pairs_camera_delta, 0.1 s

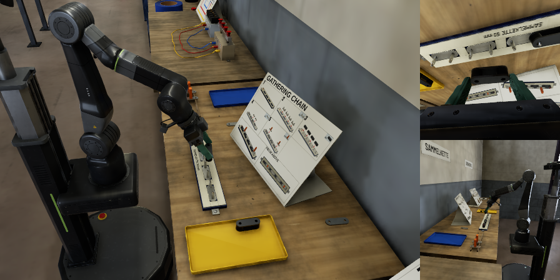R -6 28 1084, 50 68 53, -3 -60 80, 73. Base. Camera 793, 0 -79 -61

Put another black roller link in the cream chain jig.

position x=-13 y=-10 z=+24 rotation rx=+0.5 ry=-5.2 rz=-3.9 grip=-10
